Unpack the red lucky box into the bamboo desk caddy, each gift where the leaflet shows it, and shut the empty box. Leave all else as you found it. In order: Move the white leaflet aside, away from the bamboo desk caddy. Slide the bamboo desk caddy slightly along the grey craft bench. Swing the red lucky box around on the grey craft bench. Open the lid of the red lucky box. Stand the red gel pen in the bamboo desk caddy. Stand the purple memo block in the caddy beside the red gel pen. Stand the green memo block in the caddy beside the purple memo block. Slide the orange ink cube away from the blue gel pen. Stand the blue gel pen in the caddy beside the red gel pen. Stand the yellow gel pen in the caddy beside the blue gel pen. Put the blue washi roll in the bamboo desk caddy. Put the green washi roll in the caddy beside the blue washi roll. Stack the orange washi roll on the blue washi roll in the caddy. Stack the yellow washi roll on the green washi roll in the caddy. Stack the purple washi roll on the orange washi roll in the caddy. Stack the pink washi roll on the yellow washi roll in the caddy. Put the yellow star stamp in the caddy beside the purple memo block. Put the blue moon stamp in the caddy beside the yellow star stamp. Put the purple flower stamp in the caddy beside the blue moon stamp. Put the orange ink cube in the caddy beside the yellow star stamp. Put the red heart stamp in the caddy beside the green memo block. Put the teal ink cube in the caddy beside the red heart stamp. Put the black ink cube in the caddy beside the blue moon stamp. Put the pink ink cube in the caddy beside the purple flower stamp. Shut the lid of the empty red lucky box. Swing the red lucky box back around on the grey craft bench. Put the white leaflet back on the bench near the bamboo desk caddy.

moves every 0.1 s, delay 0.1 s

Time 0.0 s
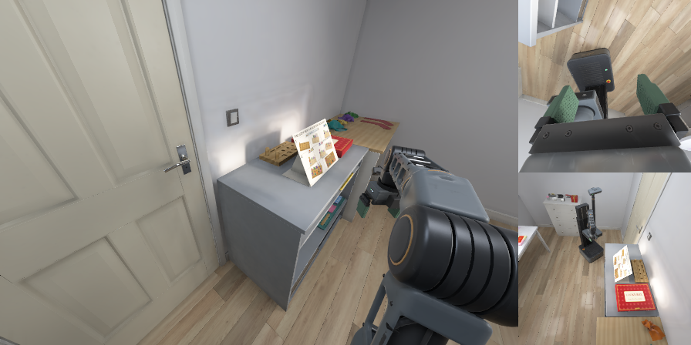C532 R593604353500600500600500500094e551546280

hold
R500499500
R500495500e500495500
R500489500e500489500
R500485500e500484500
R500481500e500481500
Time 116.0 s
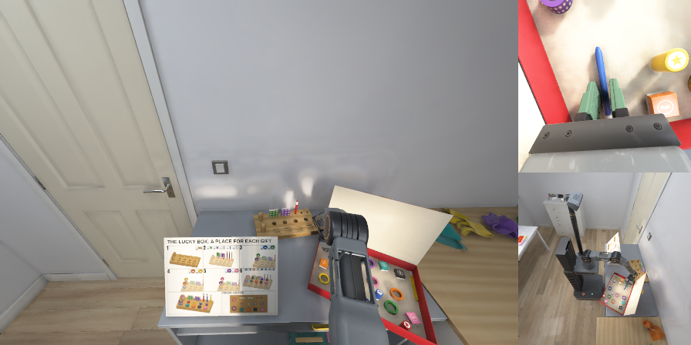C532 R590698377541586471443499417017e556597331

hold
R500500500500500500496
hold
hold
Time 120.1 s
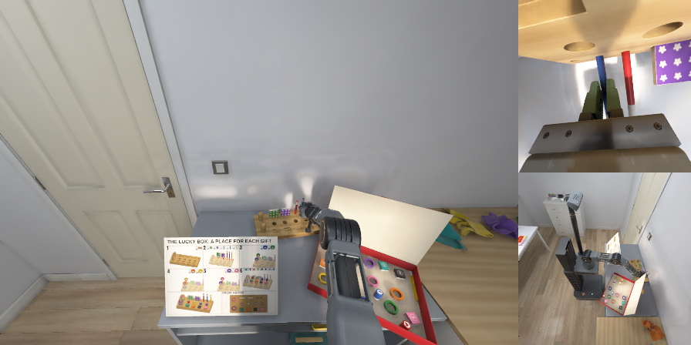C532 R560682442486550585401500483010e555605333

R500506500
hold
R500502500499500500500
hold
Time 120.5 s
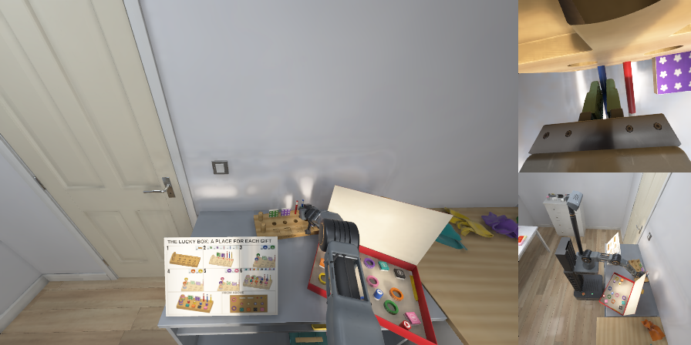C532 R561685442485550586401500483010e555607334

hold
R500502499499500500507
hold
hold
hold
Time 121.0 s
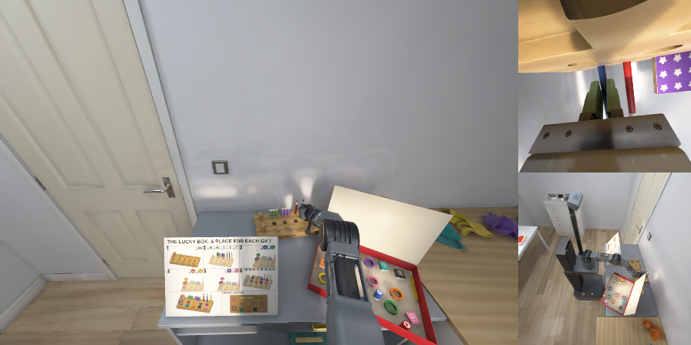C532 R561685442485550585401500483010e555607334

hold
hold
hold
hold
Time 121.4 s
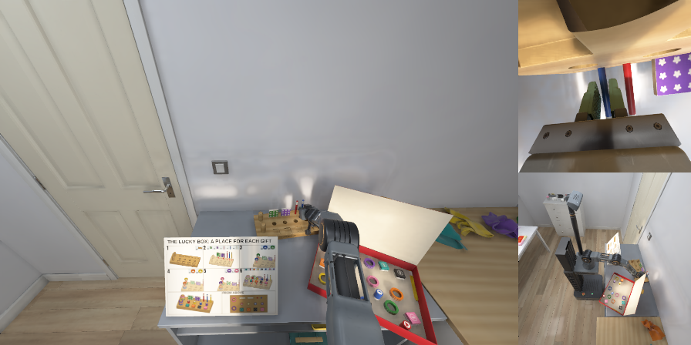C532 R561685442485551585401500483017e555607334

hold
R501493494
R501487486
R499483476499496495500
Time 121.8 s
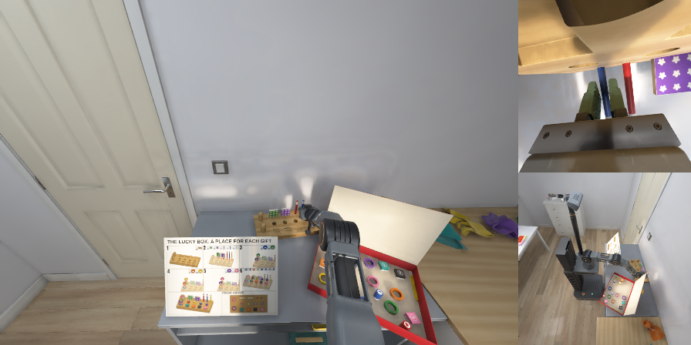C532 R561684440485551585401500483017e555605333

R494485470497491490500
R491488468495487485500
R490493468494483481495
R492495469494481480500
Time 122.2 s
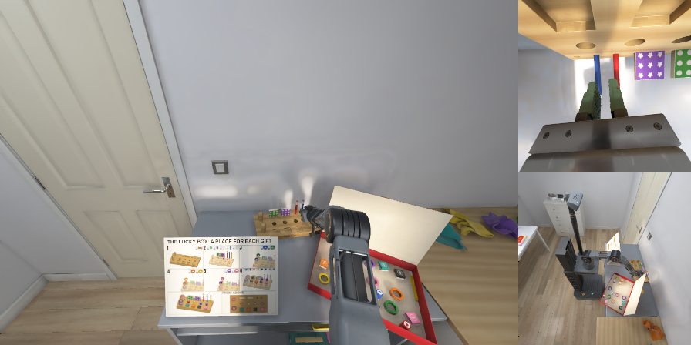C532 R559678429483556581405512472017e555591329

R495497469494481480500
R500497469495481480500
R506498469495480480496
R514498469495480481500
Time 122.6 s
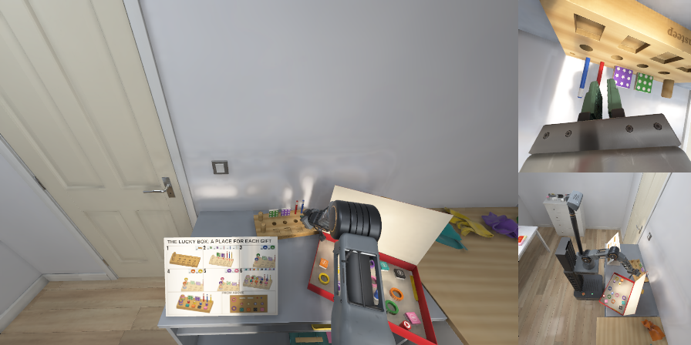C532 R557675414480568570427538443008e555578322

R521498468496479481497
R531497466497479482500
R539498464496478483500
R545500464496478483500
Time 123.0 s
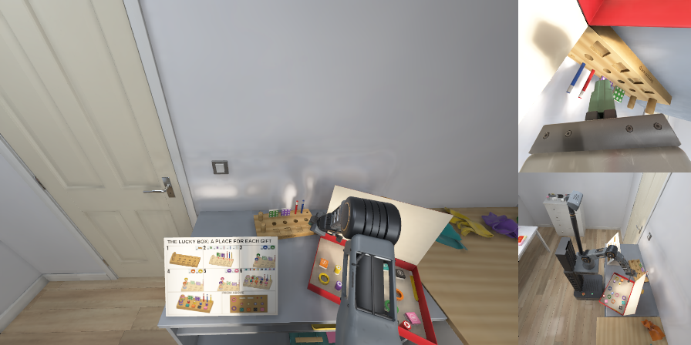C532 R568674400480577561460550424000e561572315

R548501464495479484500
R550503464494479485500
R551505465494478485500
R550507465493478486500
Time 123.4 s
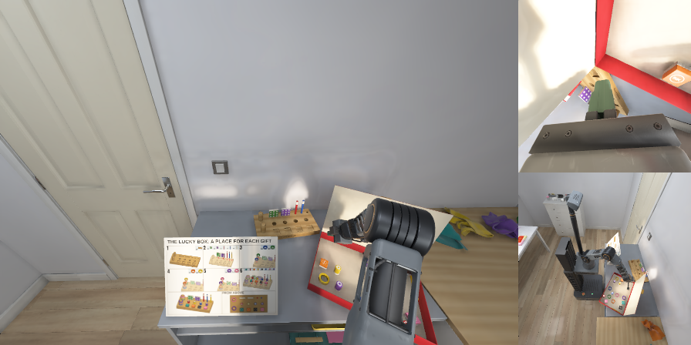C532 R585674387481584551493550414000e568570311

R549507465491478486500
R548508466490478485500
R548508467489478485500
R548508467489478486500
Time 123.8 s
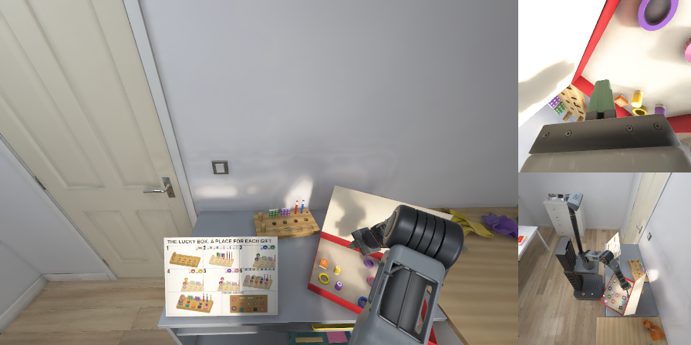C532 R606677372485592535531538413000e576571306

R548507467488478486500
R549507466487479486500
R550506466486480486500
R550506466485480486500
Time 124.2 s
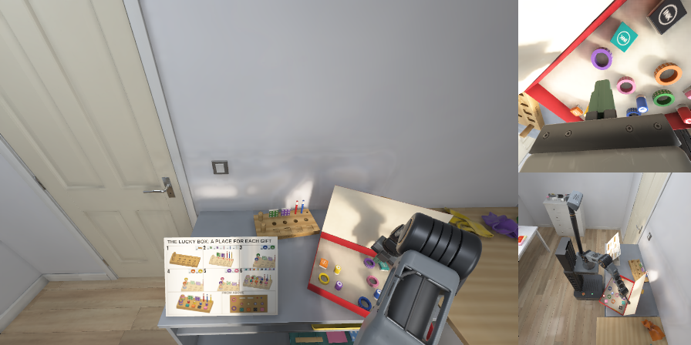C532 R626680358496599516563515424000e584575304

R550505467484481486500
R548505470485482487500
R542507473486485488500
R531510481489489491500
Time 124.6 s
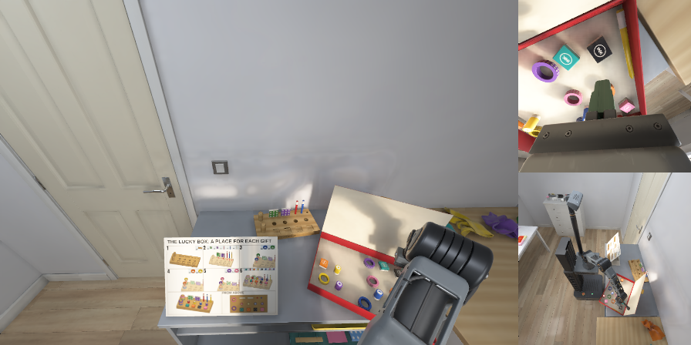C532 R649682343515599494584484448000e591582302

R520511489493493494500
R510508495
hold
hold
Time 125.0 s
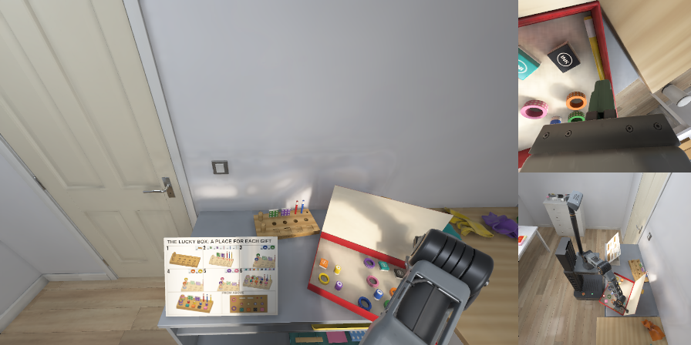C532 R656686338523597488586474457000e593585302

hold
R500505501
R501511500
R501516500
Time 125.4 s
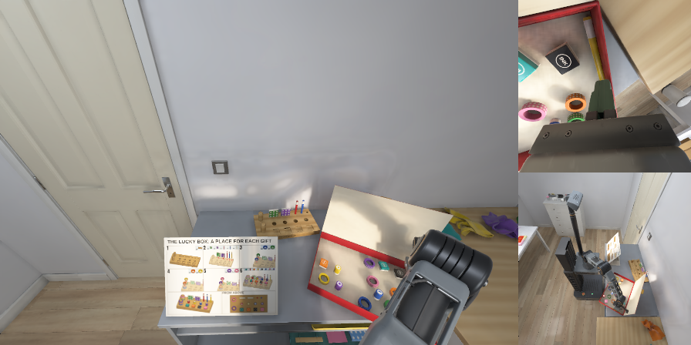C532 R656688339523597488586474457000e594586302

R501518500
R500518500
R500517500
R500513500
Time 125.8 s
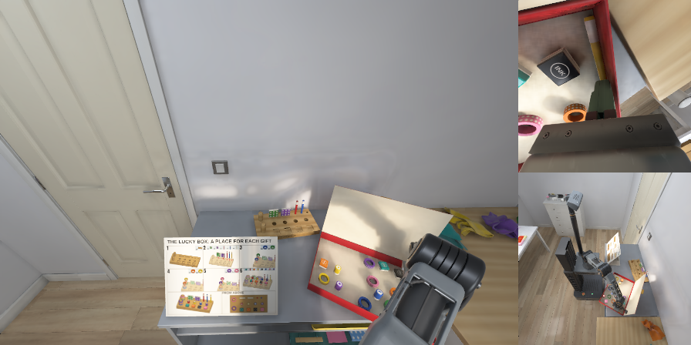C532 R657696338523597488586474456000e596592304

R499509500
R498504501
R496502502
R495502503
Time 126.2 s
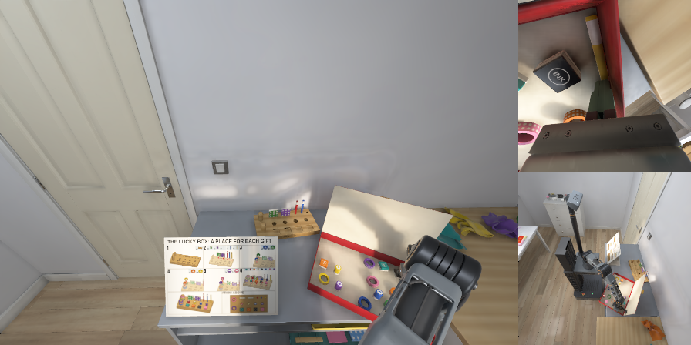C532 R656698339523596488586474456000e596593305

R496502502
R498499501
R500497500
R503496498
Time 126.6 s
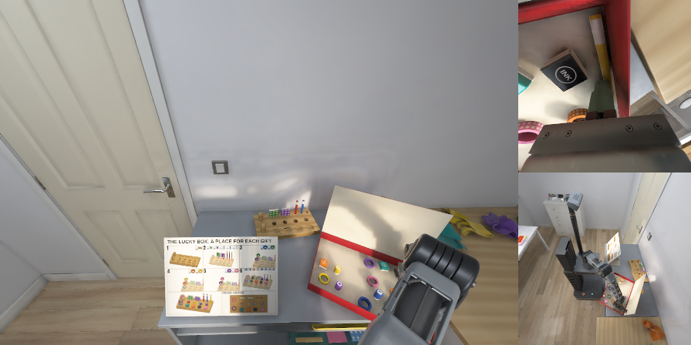C532 R655698339523596488586474457000e595593305

R506497497
R505501498
R502504499
R498503501
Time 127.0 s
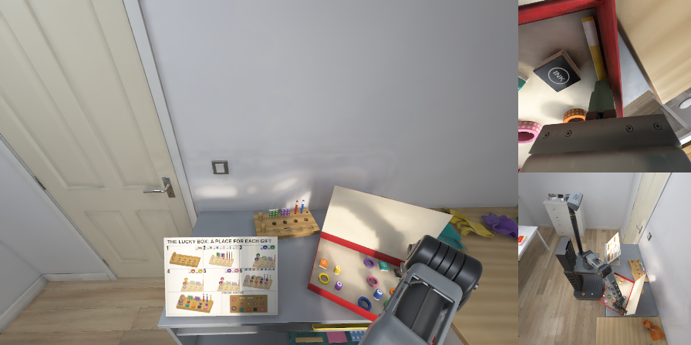C532 R657698339523597488586474456000e596593304

R495502503
R493502503
R494502503
R494502503
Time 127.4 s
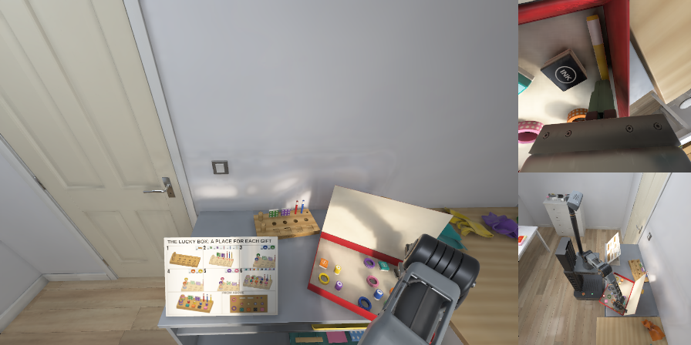C532 R654698340523596488586474457000e595593305

R494502503
R496499502
R500496500
R507495497
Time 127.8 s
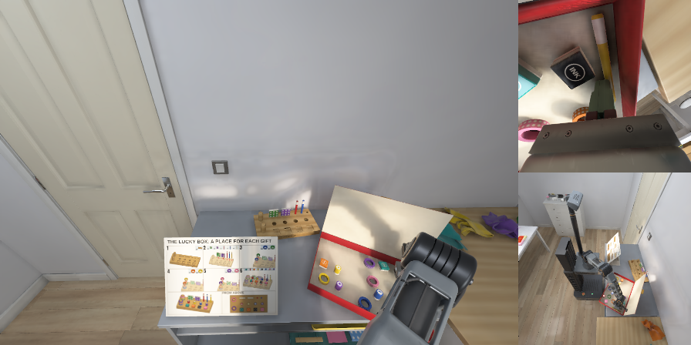C532 R653698340523596488586474457000e594592305

R511496494
R509500495
R503503498
R498503501
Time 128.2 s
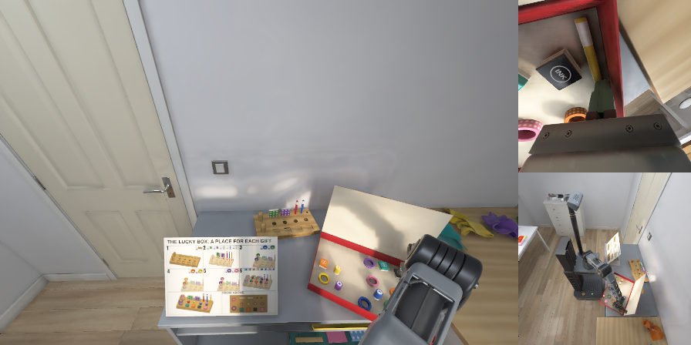C532 R656697339523597488586474456000e596593304

R496502503
R495502503
R495502503
R495502503
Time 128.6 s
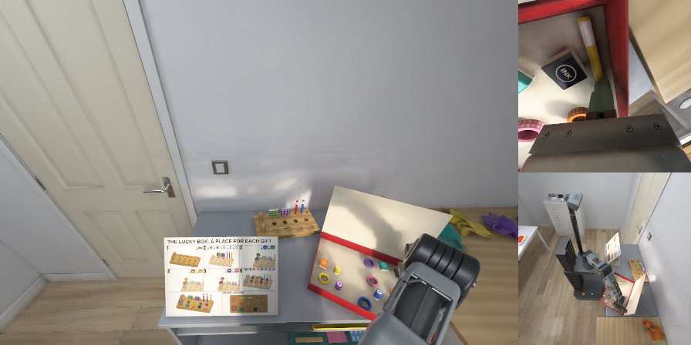C532 R655697340523597488586474457000e595592305

R495502503
R497499502
R499496501500500500519
R500488500
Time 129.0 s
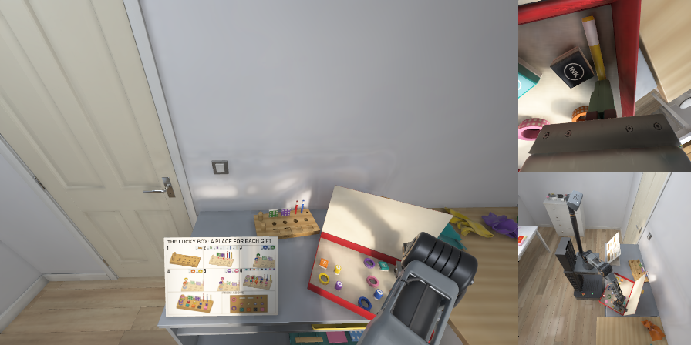C532 R653697340523596488586474457000e594592305

R500482499501500501500
R499483498503500505500
R498489496504500510500
R498491495505500512500
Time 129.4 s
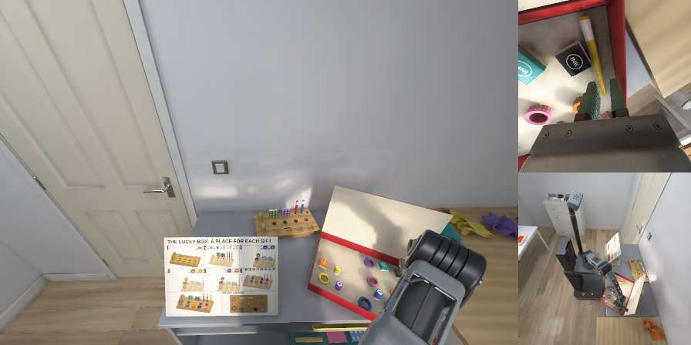C532 R653691340516598491588482456019e594587302

R498491495506500512500
R499492496506500510500
R499493497504500508500
R499496498502500504500
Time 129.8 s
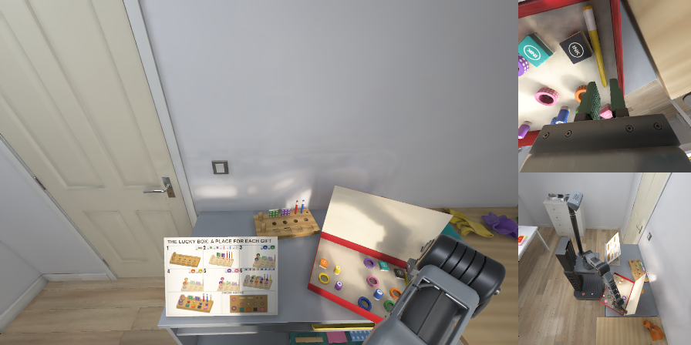C532 R652688338502600498589497455019e596586299

hold
hold
hold
R500509502500499500503
R499519503
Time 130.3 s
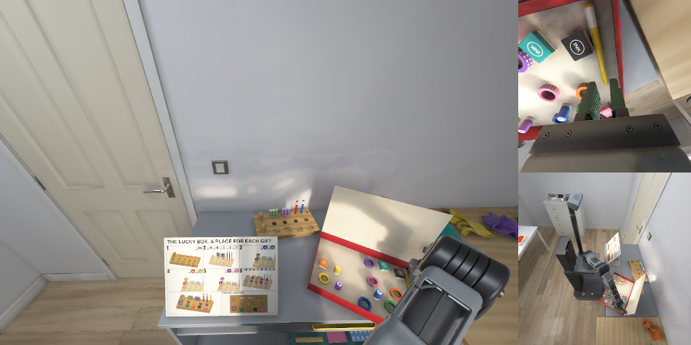C532 R652687338500600500589500455019e596586298

R499525502
R499525500
R499521500
R500514500
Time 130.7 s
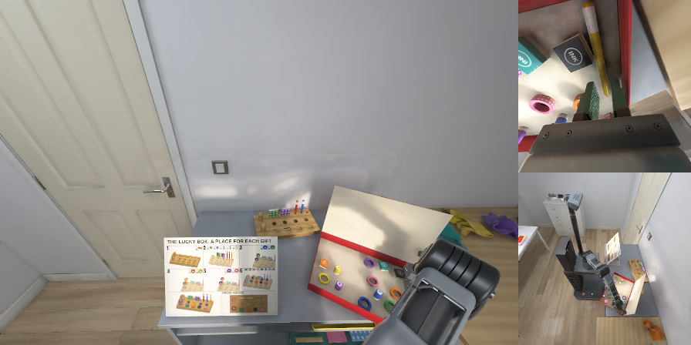C532 R651696338500600500590500456022e598592300

R501507500501500500500
hold
R500500500
R499499500500500500495
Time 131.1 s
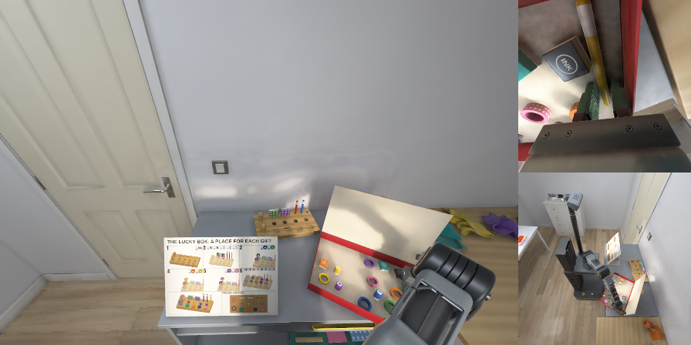C532 R652700338500600500590500456022e599595301

hold
R500500500
hold
R500500500500500500495
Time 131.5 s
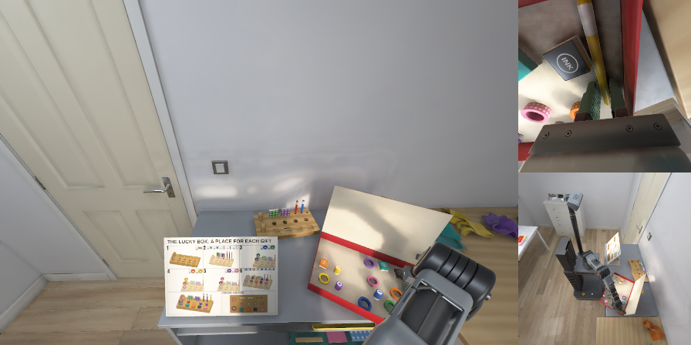C532 R651700338500600500590500456017e599595301

hold
R500500500500500500497
hold
R500500500500500500497
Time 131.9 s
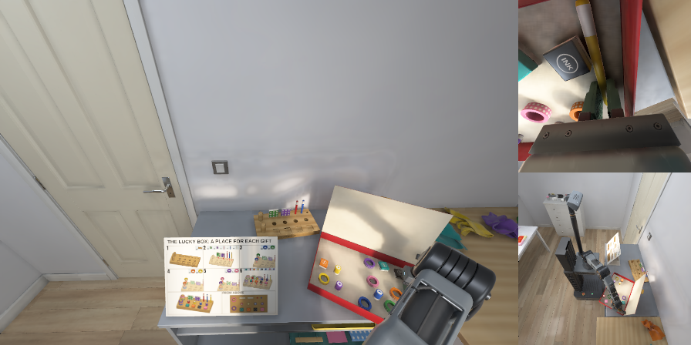C532 R651700338500600500590500456010e599595301

hold
R500500500500500500497
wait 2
R500490500
R500479500
R500468500
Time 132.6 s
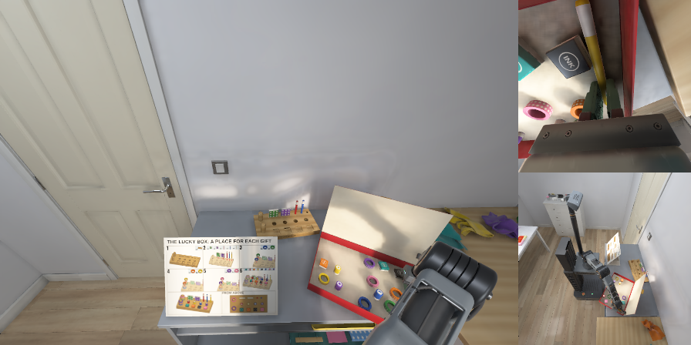C532 R651697338500600500590500456010e599594300

R499464500499499500500
R497469500499493500500
R495479500499486500500
R493488501499480500500
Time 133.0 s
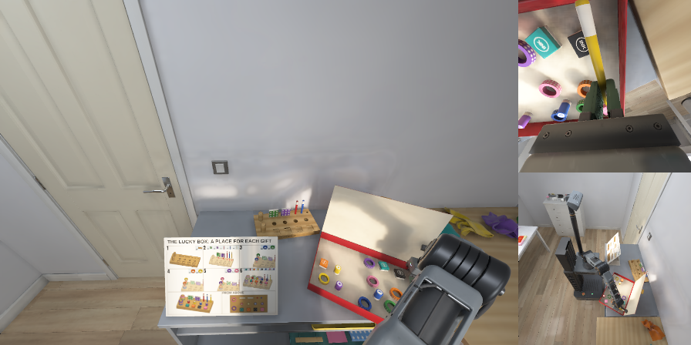C532 R651684338500600500593500462010e596584298

R492492502499476500500
R491495502499474500500
R491496503499473500500
R489498505499473500500
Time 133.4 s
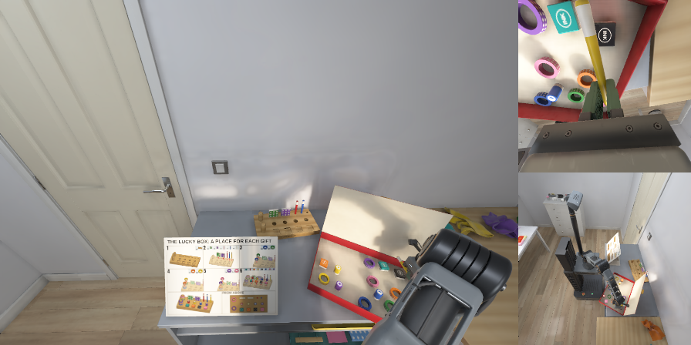C532 R647681339501600499600499498010e593580298

R488498507500473500500
R487498509500473501500
R486499510500473501500
R487500511501473501500
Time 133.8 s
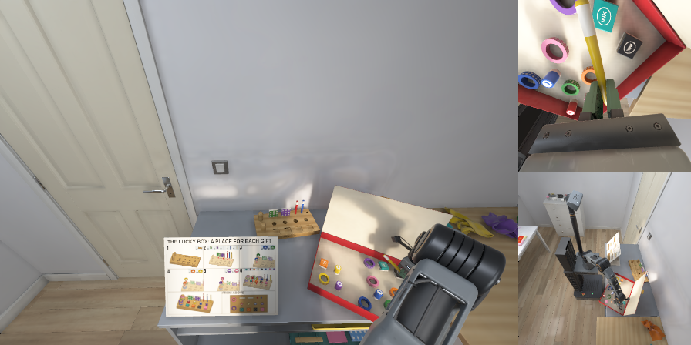C532 R642680342501600499593500538010e590578300

R488501511501473501500
R489503510501473500500
R489505510500473500500
R491506508500475500500
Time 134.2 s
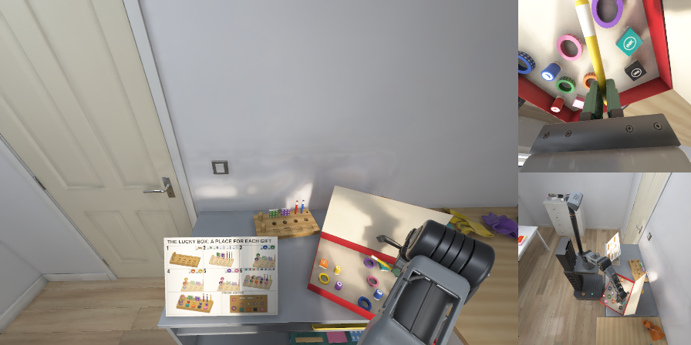C532 R637681347500600500570500571010e588578302

R493508507500478500500
R494511505500484500500
R496512503500490500500
R499508501500495500500
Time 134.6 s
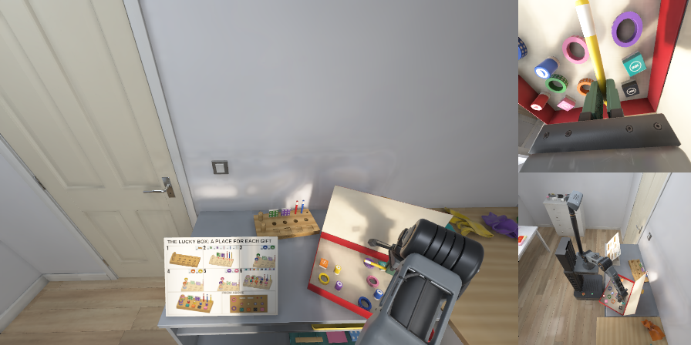C532 R634685349500600500547500588010e587579304

R500502500
hold
hold
R500511500
R500522500
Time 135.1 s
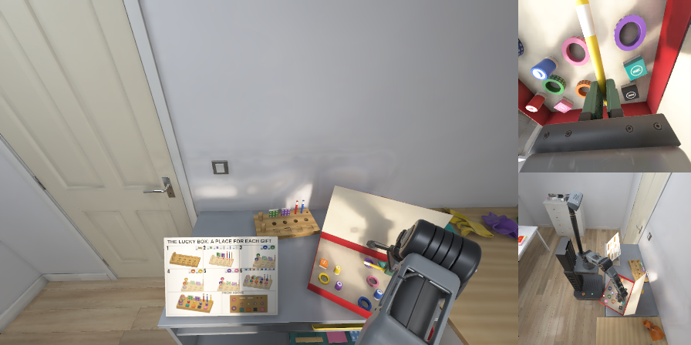C532 R633686350500600500544500590010e588581305

R500528500500499501500
R501527500
R501521500
R500513501500500500508
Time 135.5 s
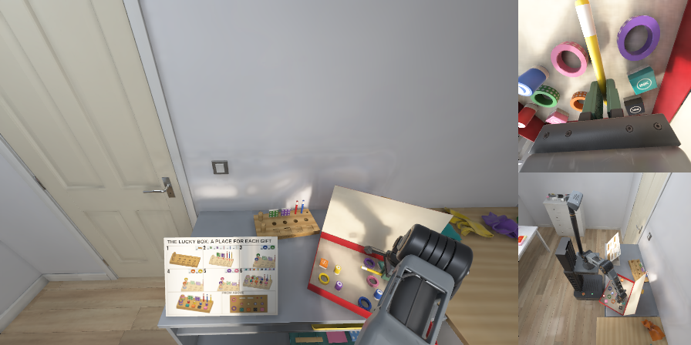C532 R633697349499600500543501590010e590587307

hold
R500501500
hold
hold
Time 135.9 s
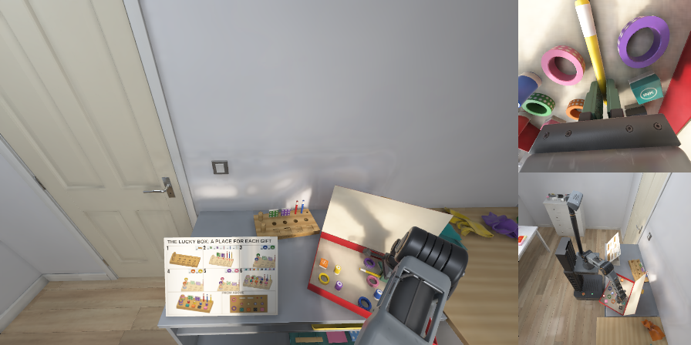C532 R634700350499600500543501590016e591590308

hold
hold
hold
R500492500
R500482500
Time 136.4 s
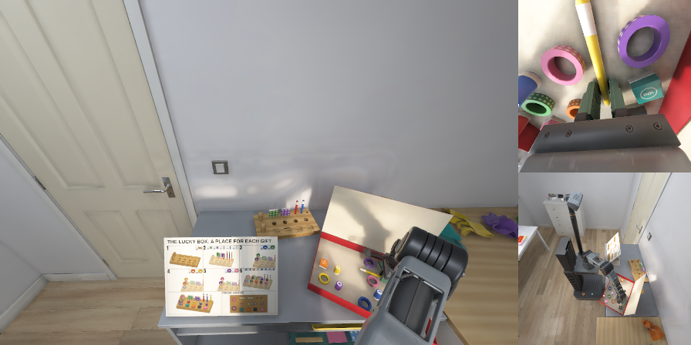C532 R634700350499600500543501590018e591589308

R500470500
R499464500500500499500
R497467500497500496500
R495475501494501492500
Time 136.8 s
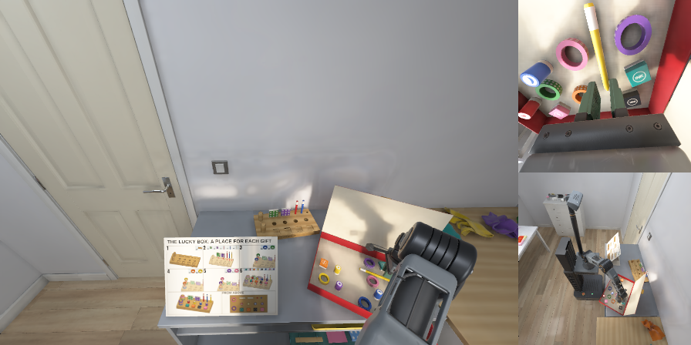C532 R633687350501600500543500590018e587580305

R491483505490501487500
R486489508488500482500
R482493511488499478500
R479495511488499477500
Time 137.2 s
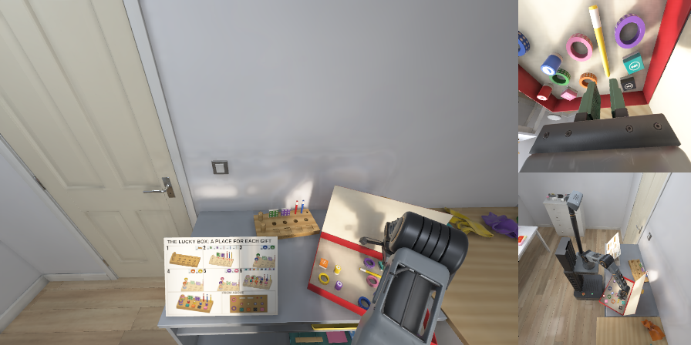C532 R630680351518597487544504590018e580576308

R481498509487499476500
R484501506488500476500
R488503505491499478500
R491504505493499480500
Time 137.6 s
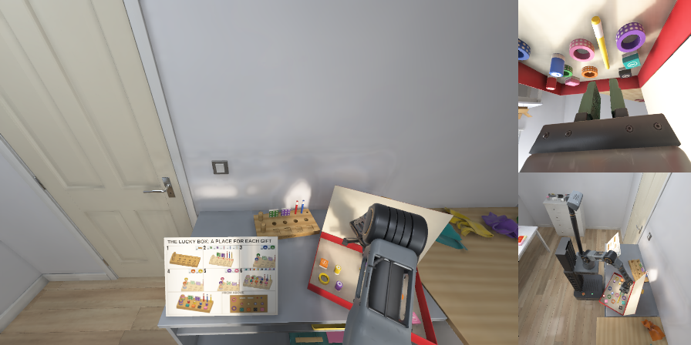C532 R622679355550581471545504589018e570578316

R494508504495499485500
R497510503498499490500
R499507501
hold
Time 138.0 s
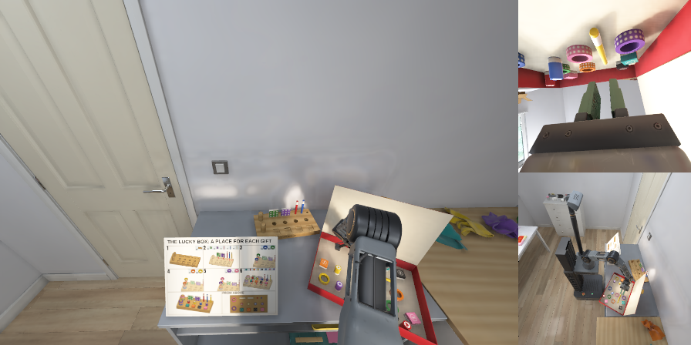C532 R619683357569565467543500590018e565585323

hold
R500510500499500500500
R500519500
R500525500
